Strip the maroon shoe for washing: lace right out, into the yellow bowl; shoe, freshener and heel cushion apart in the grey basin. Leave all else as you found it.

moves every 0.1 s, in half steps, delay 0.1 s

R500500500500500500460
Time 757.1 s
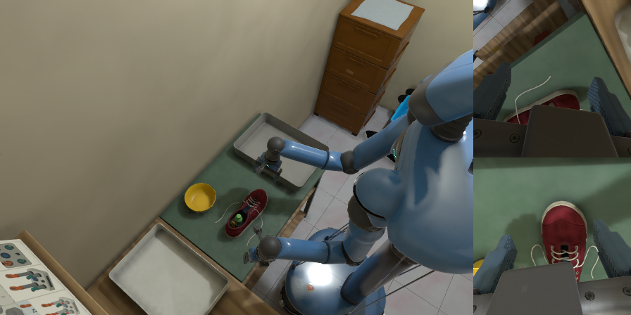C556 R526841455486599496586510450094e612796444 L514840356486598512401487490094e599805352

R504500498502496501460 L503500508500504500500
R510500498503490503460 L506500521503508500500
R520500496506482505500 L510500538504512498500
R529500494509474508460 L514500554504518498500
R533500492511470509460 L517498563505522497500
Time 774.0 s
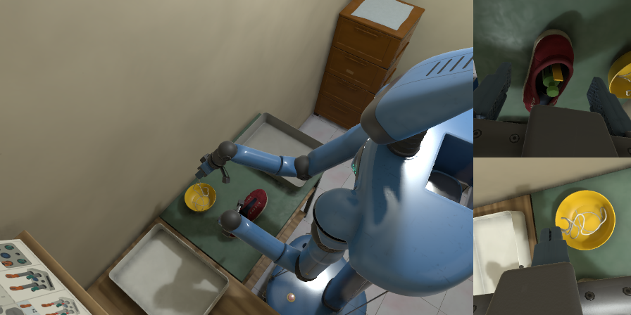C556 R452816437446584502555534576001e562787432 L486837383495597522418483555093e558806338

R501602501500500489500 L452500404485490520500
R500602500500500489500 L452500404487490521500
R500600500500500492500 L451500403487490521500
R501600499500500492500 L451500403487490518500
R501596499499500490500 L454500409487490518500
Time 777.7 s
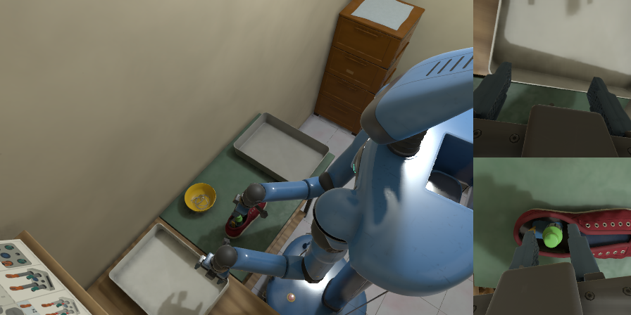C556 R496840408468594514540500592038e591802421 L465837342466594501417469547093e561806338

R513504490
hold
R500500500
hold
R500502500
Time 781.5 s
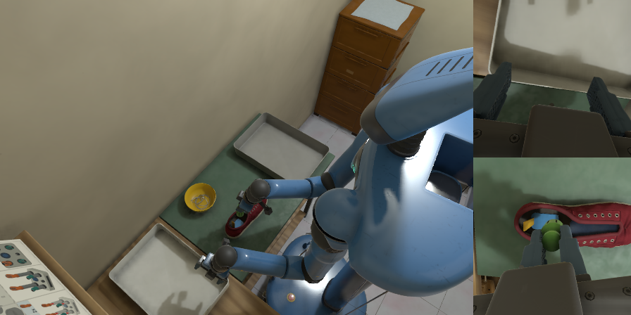C556 R499829413468594514540500592020e593802423 L465837342466594501417469547093e561806338

R568506588500506500500
R569508586501506499500
R568508585501506499500
R568508585501506499500
R568508585500506500500
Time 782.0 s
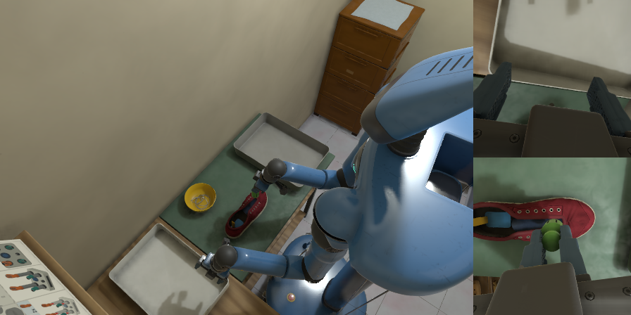C556 R518830437469594515545501589020e612806429 L465837342466594501417469547093e561806338

R566508586501506501500
R568508585503506500500
R566508583501506499500
R565508585
R565510585501506499500
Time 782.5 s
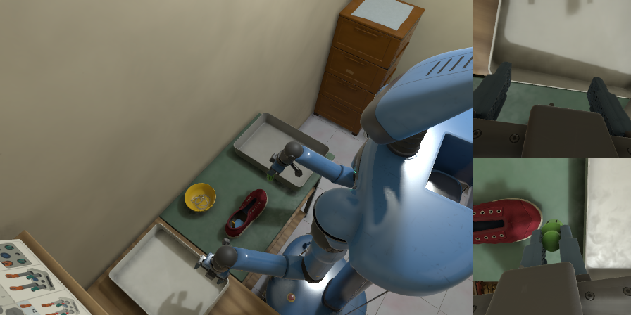C556 R537832461470594516550501587020e625805425 L465837342466594501417469547093e561806338

R565518582
R562528579501506499500
R550552563
R535574545
R518584524501502501500
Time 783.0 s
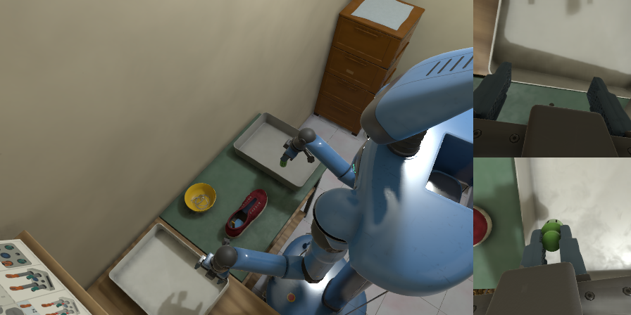C556 R552842481471594518553500585020e628804418 L465837342466594501417469547093e561806338

R504582507
R499562499
R499538499
R500516500
hold
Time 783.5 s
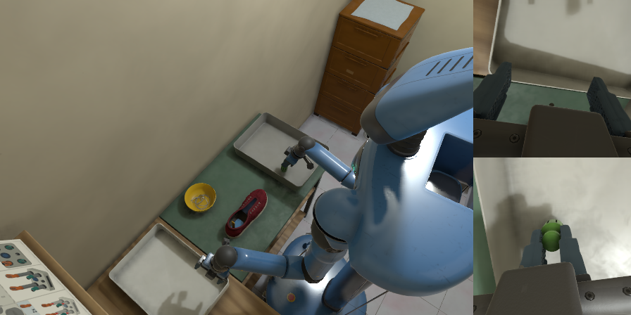C556 R554858483471594518554500584020e629804417 L465837342466594501417469547093e561806338

hold
R500500500499500499512
hold
hold
hold
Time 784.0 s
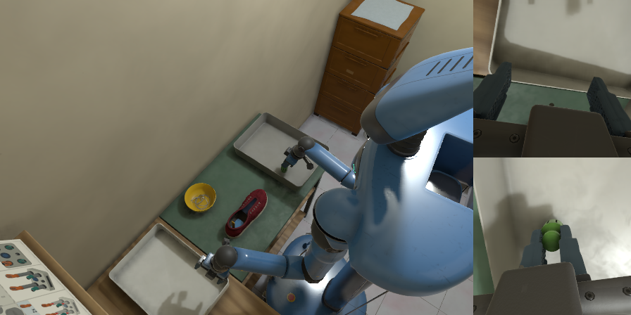C556 R554859483471594518554501584032e629804417 L465837342466594501417469547093e561806338

hold
hold
R501492499
R501478499
R501456496
R499430493
